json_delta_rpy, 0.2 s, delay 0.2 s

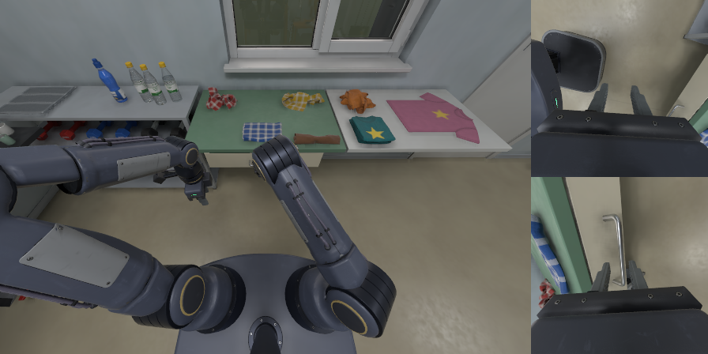R 639 9 714, 64 -2 -77, -77 0 -64, 32. L 352 215 892, 0 0 -100, 99 17 0, 40. Base. Head 0 54. Camera 45 2 1439, 58 0 -81, 0 -100 0

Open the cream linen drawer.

{"right": {"position": {"x": 2.8, "y": 3.8, "z": -5.7}, "rotation": {"roll": -5.5, "pitch": -0.3, "yaw": -4.5}}}
